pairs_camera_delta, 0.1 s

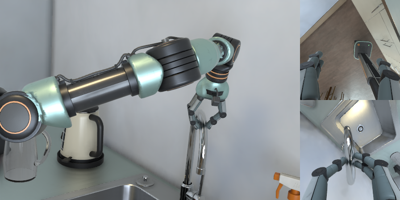R 151 65 1418, -17 84 51, -98 -13 -13, 17, tips 0 -17 146, 12 18 146, -12 17 146. L -824 -1 1239, -8 96 27, 100 8 2, 126, tips 0 75 145, 12 -74 147, -12 -74 147. Camera 1692, 8 -96 -28

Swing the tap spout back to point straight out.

R: position x=-25 y=-2 z=+0 rotation rx=-0.8 ry=+8.6 rz=+2.6 grip=-15 thumb thumb_x=+0 thumb_y=+6 thumb_z=-3 index index_x=+0 index_y=-4 index_z=-1 middle middle_x=+0 middle_y=-3 middle_z=-1 | L: position x=-1 y=+0 z=-1 rotation rx=+0.1 ry=+0.0 rz=-0.1
